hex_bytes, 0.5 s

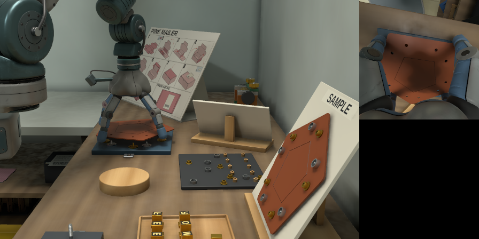R -128 323 1123, 1 100 0, 60 0 80, 160, tips 0 -104 150, 106 0 150, 0 105 150, -106 0 149. Base. Camera 358, 0 26 97, 100 0 0

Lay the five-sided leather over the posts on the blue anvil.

8017FD85C800800800000800800800800800800800800800800800800800800800
